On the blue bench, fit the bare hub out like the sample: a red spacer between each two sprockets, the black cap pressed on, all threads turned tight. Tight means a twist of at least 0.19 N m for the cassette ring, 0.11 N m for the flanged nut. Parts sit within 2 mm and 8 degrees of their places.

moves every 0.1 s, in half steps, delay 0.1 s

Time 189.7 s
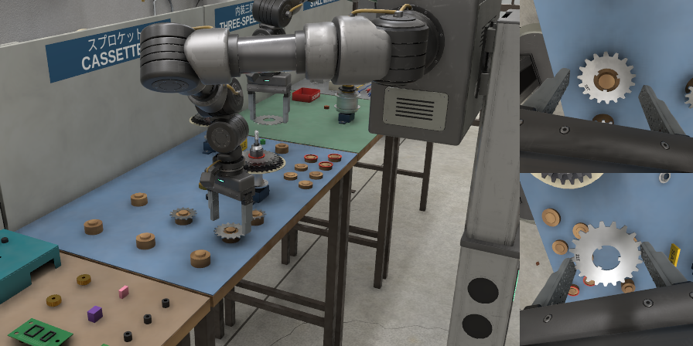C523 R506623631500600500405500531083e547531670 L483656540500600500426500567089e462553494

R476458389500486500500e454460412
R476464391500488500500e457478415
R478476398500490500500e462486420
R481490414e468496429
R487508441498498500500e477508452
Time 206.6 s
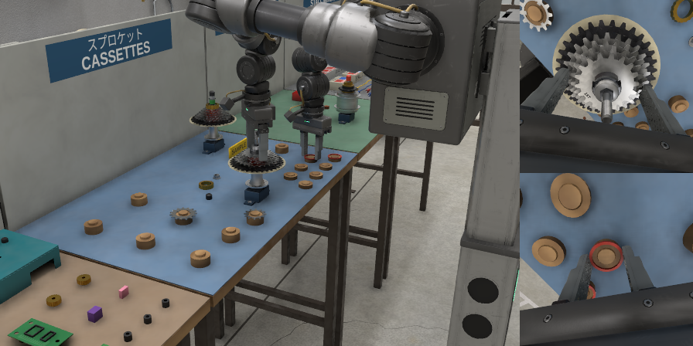C523 R539662662500600500426500567040e575556694 L498634596500600500469500595090e478536545

R475438459 L485466487
R464432438e446454471 L468474474500498500500e494486483
R453430424 L451492462500486500500e478486458
R450434421 L439512454500474500500
R449436419 L436524451500468500500
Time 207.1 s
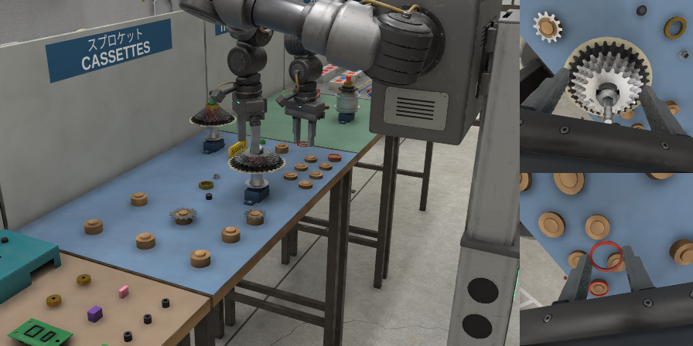C523 R531646650500600500426500567040e566546690 L491629591500600500464500593090e476531540

R452436420 L438532452500464500487
R452436420 L441536454500462500500
R451440419e441456437 L441536454500462500500
R451442417e442458431 L443538453500464500500
R449442415e445456426 L441540454500464500500
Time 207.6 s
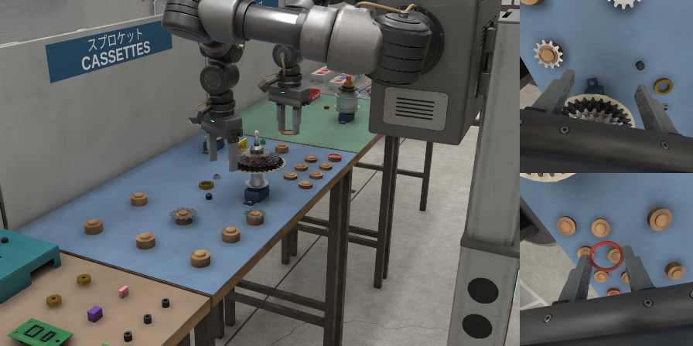C523 R519630629500600500426500567040e551536676 L476637579500600500437500577077e469537527

R449442417 L443542455500464502500
R449444415 L443544457500462502500
R449448415e458450413 L446546459500462500500
R449454415e463448408 L446546461500464500500
R450464421e467464415 L451544462500472500500
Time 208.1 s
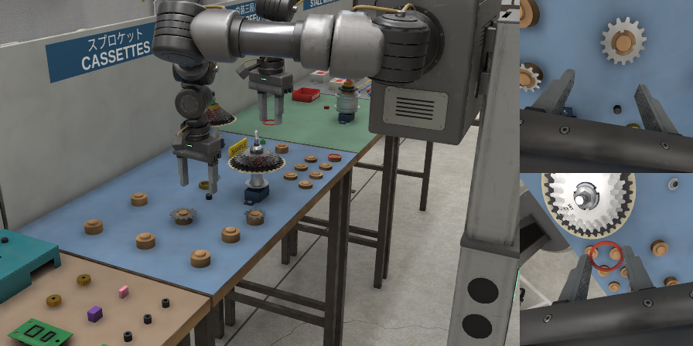C523 R506617608501600500426500567040e539525657 L462648568500600500416500553077e465546516

R458480429e472486430 L460540468500480500500
R472500455e480502453 L473530481500490502500
R487516478e487514476 L486524491
R497516495 L493512497
hold
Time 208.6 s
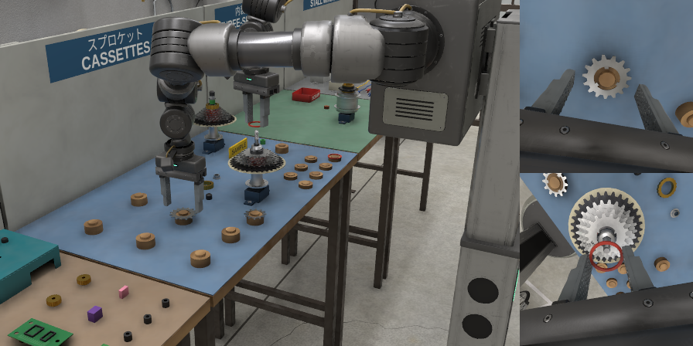C523 R498615596501600500426500567040e532522641 L454656562500600500410500543077e464553512

hold
hold
R500524500 L502510500
R500548500 L502522502
R500560502 L502522502
